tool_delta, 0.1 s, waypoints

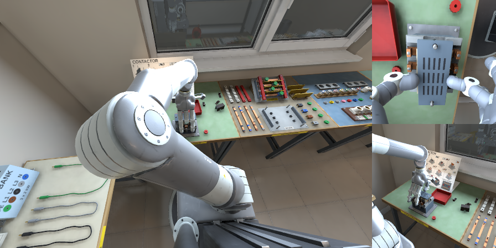R -5 572 442, 0 100 -3, 11 -3 -99, 43, tips 0 -36 157, 30 95 176, 0 31 161, -30 95 176. Base. Head -3 56. Camera 702, 0 83 56, 100 0 0

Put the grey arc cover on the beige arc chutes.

R500500504501500500485t500508498i500500500m500487495r500500500 B499500500 E501497
